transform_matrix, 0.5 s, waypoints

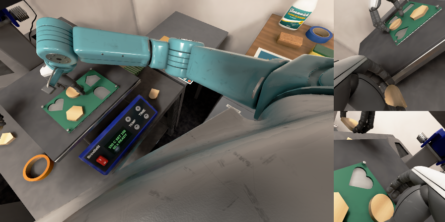R 505 119 1007, 1 1 -100, 78 63 2, 63, tips 15 7 124, 21 85 125, 4 85 125. L 489 376 993, 2 -1 -100, -54 84 -1, 43, tips 15 -16 124, 21 -74 125, 4 -75 125. Base. Head -30 64. Camera 107 -31 1384, 38 -22 -90, -50 -87 0
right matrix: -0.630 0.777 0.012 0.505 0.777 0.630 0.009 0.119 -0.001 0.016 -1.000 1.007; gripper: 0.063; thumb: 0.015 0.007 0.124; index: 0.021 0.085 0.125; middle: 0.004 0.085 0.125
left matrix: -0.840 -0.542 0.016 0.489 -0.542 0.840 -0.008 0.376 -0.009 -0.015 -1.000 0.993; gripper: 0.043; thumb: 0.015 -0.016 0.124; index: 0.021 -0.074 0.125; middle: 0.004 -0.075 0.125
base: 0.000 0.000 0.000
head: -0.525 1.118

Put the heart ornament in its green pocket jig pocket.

right matrix: -0.630 0.776 0.015 0.491 0.777 0.630 0.012 0.039 0.000 0.019 -1.000 1.033; gripper: 0.057; thumb: 0.015 0.012 0.124; index: 0.021 0.081 0.125; middle: 0.004 0.084 0.125
left matrix: -0.470 -0.883 0.010 0.484 -0.883 0.470 -0.006 0.264 0.001 -0.012 -1.000 1.032; gripper: 0.029; thumb: 0.016 -0.028 0.123; index: 0.020 -0.066 0.124; middle: 0.004 -0.071 0.124
